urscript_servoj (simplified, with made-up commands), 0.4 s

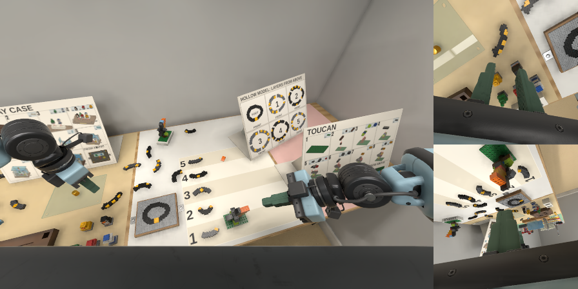R joints 132 64 -144 139 -80 16 146, 311 -142 169, 8 74 -67, -99 11 0, 0. L joints 109 80 -102 121 85 -81 12, 370 395 152, 0 0 -100, -50 -87 0, 30. Torso joints 475. Base. Head 0 48. Camera 145 0 593, 67 0 -74, 0 -100 0
right: servoj([2.3110, 1.1181, -2.5161, 2.4238, -1.3889, 0.2755, 2.5558])
right: rq_move(255)
left: servoj([1.8962, 1.3947, -1.7780, 2.1148, 1.4807, -1.4126, 0.2081])
left: rq_move(186)
set_torso([0.475])
set_base([0.000, 0.000, 0.0000])
set_head([-0.0008, 0.8374])

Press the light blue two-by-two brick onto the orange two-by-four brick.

right: rq_move(254)
left: servoj([1.8528, 1.5724, -1.7467, 1.9841, 1.4904, -1.3952, -0.0986])
